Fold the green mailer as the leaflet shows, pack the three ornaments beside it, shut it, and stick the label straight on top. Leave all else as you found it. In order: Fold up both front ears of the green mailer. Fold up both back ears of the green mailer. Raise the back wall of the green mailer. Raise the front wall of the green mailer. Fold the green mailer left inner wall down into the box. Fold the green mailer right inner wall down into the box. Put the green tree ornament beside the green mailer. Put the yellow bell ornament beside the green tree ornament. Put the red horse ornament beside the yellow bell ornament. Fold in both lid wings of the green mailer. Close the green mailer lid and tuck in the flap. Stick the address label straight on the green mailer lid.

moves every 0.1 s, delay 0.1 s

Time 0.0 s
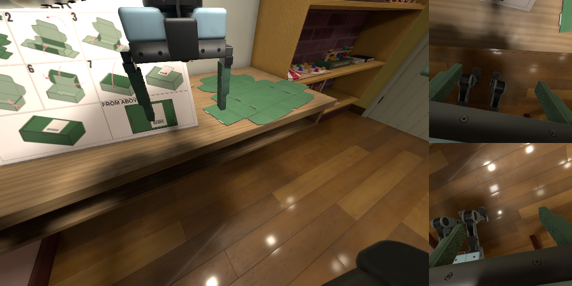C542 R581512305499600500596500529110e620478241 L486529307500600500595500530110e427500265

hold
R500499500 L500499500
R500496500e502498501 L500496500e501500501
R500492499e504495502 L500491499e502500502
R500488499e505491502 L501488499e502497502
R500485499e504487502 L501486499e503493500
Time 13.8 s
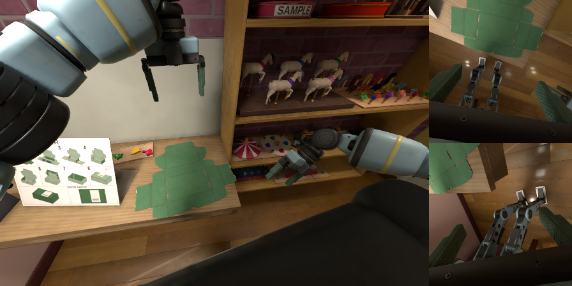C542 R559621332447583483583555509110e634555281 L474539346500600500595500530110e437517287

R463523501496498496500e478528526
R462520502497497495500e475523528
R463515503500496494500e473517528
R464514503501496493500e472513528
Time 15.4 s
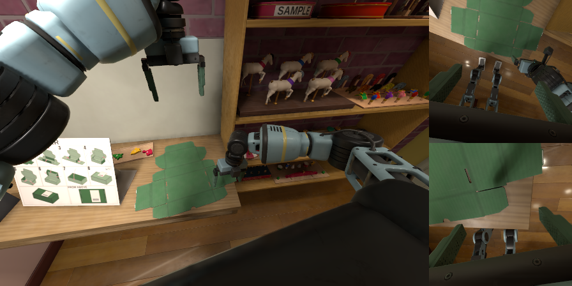C542 R512636341488599492595514529110e591566320 L474540346500600500595500530110e438517286

R495497505504499497500e491494504
R497499503502499498500e494496503
hold
hold
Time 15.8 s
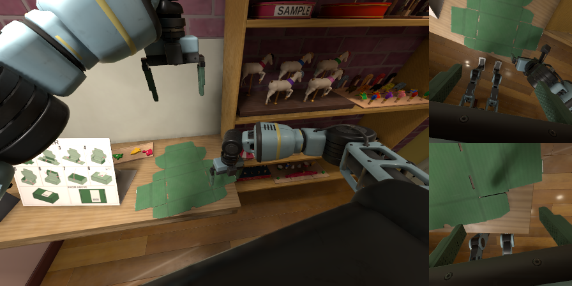C542 R510635343492600497595508531110e586563323 L474539346500600500595500530110e438517287

R500499500501500500500
hold
hold
R500503501500500500460 L494515497500500500460e479507500
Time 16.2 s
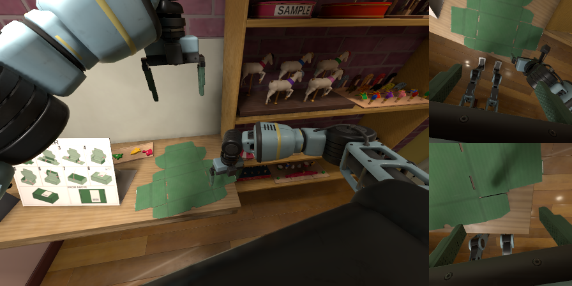C542 R510634343492600498595508531110e586563323 L474539346500600500595500530110e438517287

R500505501500500500460 L488532492500500499460e459513501
R499505500499500500460 L481548489500500499460e448515497
R499504500500500500460 L478556486500500499460e448519494
R500506499500500500461 L478561484500500498460e451528493
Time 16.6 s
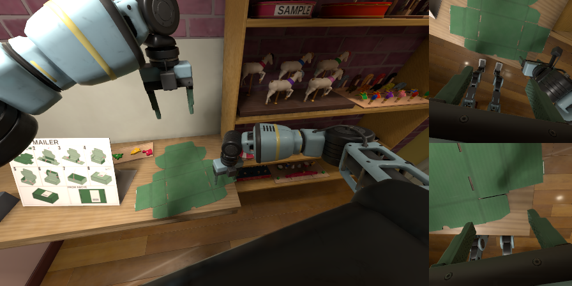C542 R510636343492600497595508531072e586564323 L469555342500600501595499530073e423521286

R500507499 L479561484e457533492
R500507500 L478560484500500499500e462534491
R500509500 L478560484500500498500e466534489
R500509500 L478559485
